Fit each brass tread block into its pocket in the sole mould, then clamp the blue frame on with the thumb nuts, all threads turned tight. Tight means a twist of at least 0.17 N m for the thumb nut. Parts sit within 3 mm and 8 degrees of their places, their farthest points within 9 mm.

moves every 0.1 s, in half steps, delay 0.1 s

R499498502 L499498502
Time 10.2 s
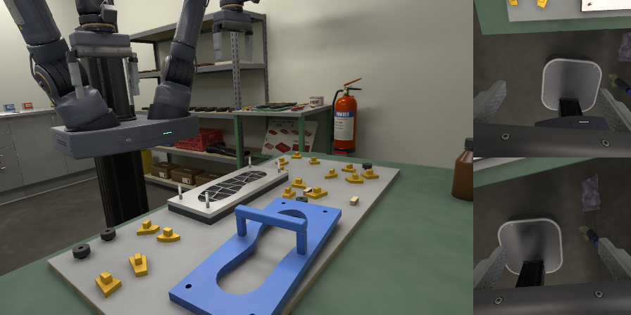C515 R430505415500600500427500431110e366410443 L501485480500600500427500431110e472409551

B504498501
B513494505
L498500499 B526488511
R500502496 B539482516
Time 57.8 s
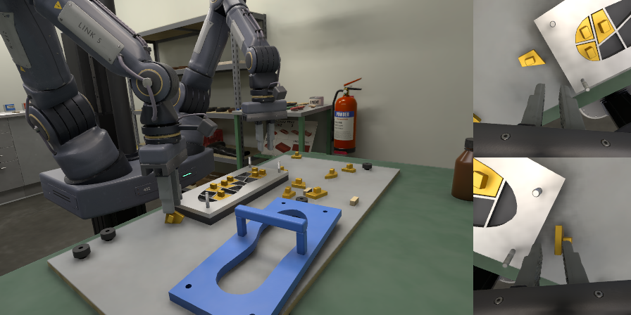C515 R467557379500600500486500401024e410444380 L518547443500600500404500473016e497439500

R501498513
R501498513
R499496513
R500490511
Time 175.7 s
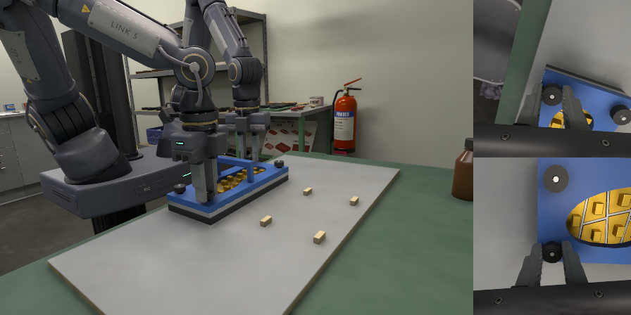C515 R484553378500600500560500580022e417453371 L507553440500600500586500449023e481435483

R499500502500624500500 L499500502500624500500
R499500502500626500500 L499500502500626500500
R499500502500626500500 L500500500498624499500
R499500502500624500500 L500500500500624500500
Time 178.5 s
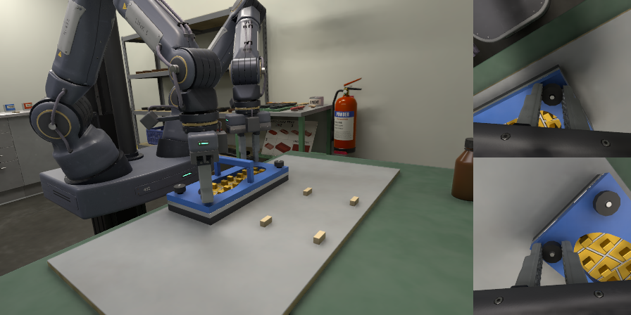C515 R484553378500600500482500598022e438442414 L507553440500600500596500529023e512448503

hold
hold
hold
hold
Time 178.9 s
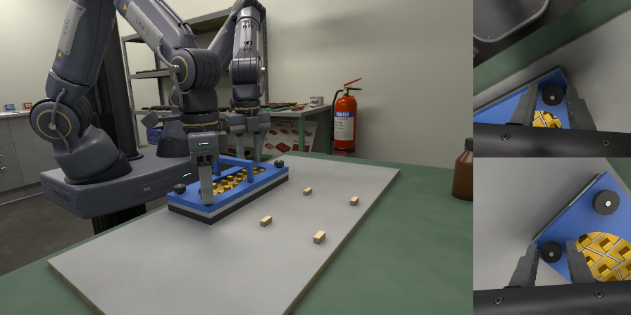C515 R484553378500600500482500598032e438442414 L507553440500600500596500529033e512448503

hold
R497498501500478500500 L498500499500478500500
R497498501500444500500 L498500499500444500500
R498498499500412500500 L498498499500412500500
R498500499500390500500 L498498499501390498500
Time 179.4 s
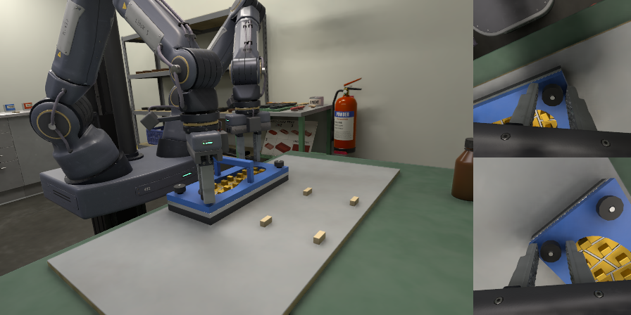C515 R484553378500600500466500594032e437441412 L507554440499600500589500545033e512448502

R498498499500380500500 L497498501501380498500
R497498501500376500500 L499498502500376500500
R497498501501376498500 L499498502500376500500
R499500502500376500500 L500500500500374500500
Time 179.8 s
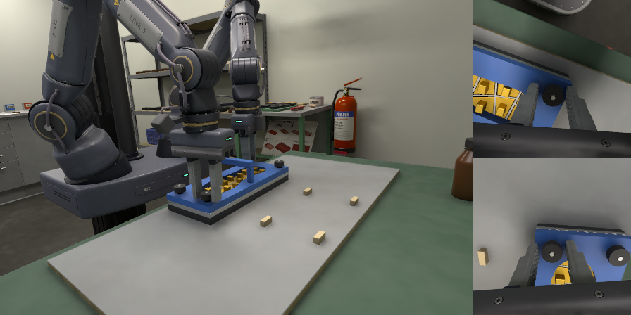C515 R484553378500600500408500540032e433441404 L507553440500600500529500596033e507444500

R498498499500376500500 L498500499500376500500
R499498502500376500500 L497498501500376500500
R497498501500376500500 L497498501500376500500
R497500501500376500500 L497498501500376500500
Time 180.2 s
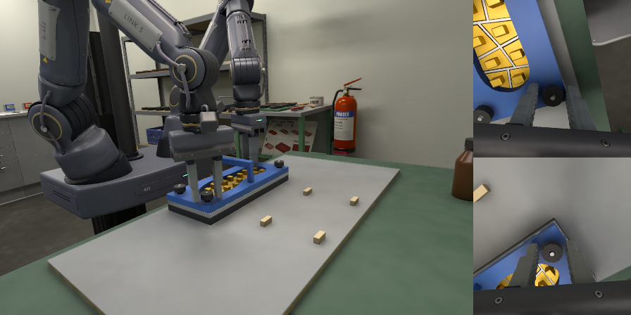C515 R484553378500600500411500454032e428442396 L507553440500600500444500583033e502441497

R498500499500376500500 L499500502500376500500
R500500500500376500500 L499500502500374500500
R499498502500376500500 L499498502500376500500
R499498502500378500500 L498498499500378500500
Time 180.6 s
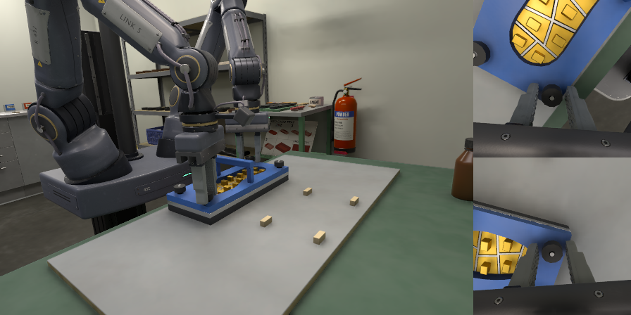C515 R484553378500600500479500402032e425444389 L507554440500600500400500509033e498439494

R497498501500376500500 L498498499500376500500
R497500501498374499500 L499500502500374500500
R499500502498376499500 L499500502500376500500
R499500502500376500500 L497500501500376500500
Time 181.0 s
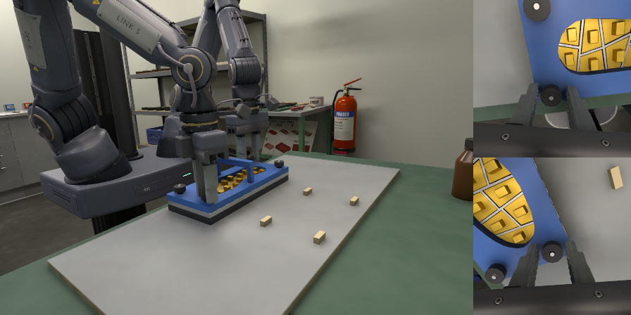C515 R484553378500600500561500421032e422446382 L507553440500600500429500430033e493437491

R500498500500376500500 L498498499500376500500
R498498499500374500500 L499498502500374500500
R497498501500376500500 L499498502500376500500
R499500502500376500500 L499500502500376500500
